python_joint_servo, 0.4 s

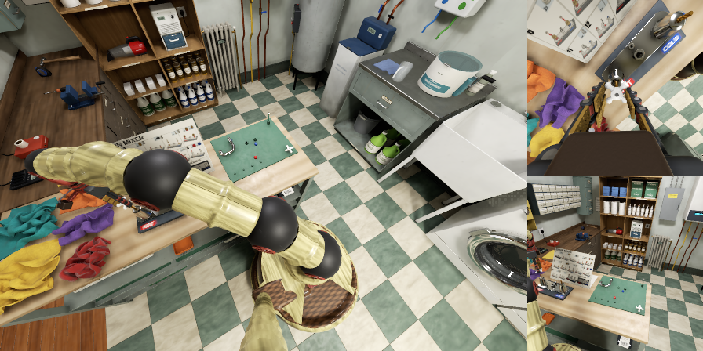R joints -52 40 15 56 0 69 92, 497 600 188, 0 -1 -100, -65 -76 0, 39. Torso joints 245. Base. Camera 39 174 859, 46 -19 -86, -38 -93 1
arm.servo_j([-0.910, 0.701, 0.265, 0.971, -0.005, 1.202, 1.614])
arm.gripper.move(0.039)
torso.move(0.245)
base.move(0.000, 0.000, 0.000)

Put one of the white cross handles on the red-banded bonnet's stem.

arm.servo_j([-0.911, 0.710, 0.281, 0.980, -0.005, 1.167, 1.615])
arm.gripper.move(0.029)
